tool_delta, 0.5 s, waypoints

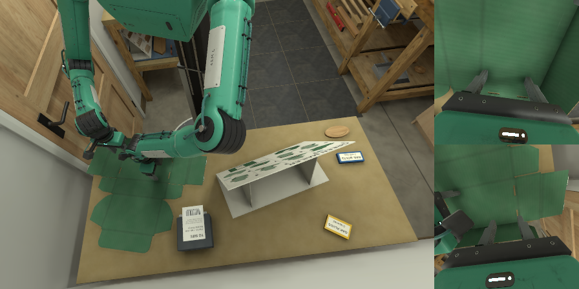R -443 774 386, 0 100 -1, -99 0 12, 48. L -309 861 341, 1 100 1, 12 -1 99, 83. Base. Camera 876, -5 89 46, 100 6 0

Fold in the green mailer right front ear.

R398536510500499500452 L500501508500501500501 B500500500
